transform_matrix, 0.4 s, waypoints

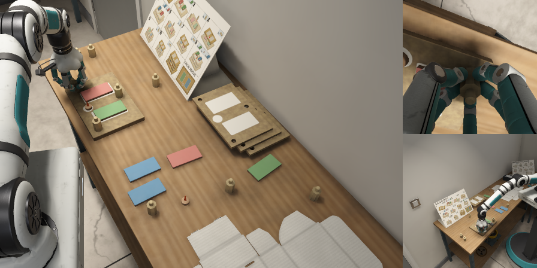R 92 705 49, 0 1 -100, 22 98 1, 21, tips 0 -18 147, 18 -5 147, 11 16 147, -11 15 147, -17 -6 147. Base. Camera 306 -334 984, 15 62 -77, 98 -19 4
matrix: -0.976 0.217 0.000 0.092 0.217 0.976 0.008 0.705 0.001 0.008 -1.000 0.049; gripper: 0.021; thumb: 0.000 -0.018 0.147; index: 0.018 -0.005 0.147; middle: 0.011 0.016 0.147; ring: -0.011 0.015 0.147; little: -0.017 -0.006 0.147
base: 0.000 0.000 0.000

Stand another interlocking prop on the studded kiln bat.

matrix: -0.976 0.217 0.000 0.092 0.217 0.976 0.008 0.704 0.001 0.008 -1.000 0.046; gripper: 0.022; thumb: 0.000 -0.019 0.147; index: 0.019 -0.005 0.147; middle: 0.011 0.017 0.147; ring: -0.011 0.016 0.147; little: -0.018 -0.006 0.147
